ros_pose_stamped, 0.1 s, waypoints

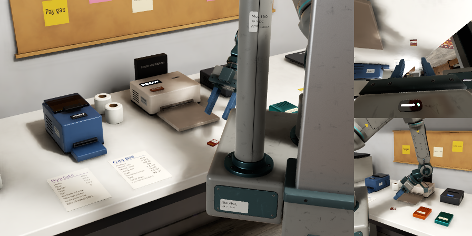R 327 286 843, -62 29 -73, -42 -91 0, 45. Camera -867 89 1414, 87 23 -44, 24 -97 -1
pose: {position: {x: 0.3267, y: 0.2863, z: 0.8425}, orientation: {x: -0.909, y: 0.198, z: 0.358, w: 0.080}}
gripper: {position: 0.0450}

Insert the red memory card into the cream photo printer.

pose: {position: {x: 0.3183, y: 0.2848, z: 0.8203}, orientation: {x: -0.892, y: 0.212, z: 0.388, w: 0.096}}
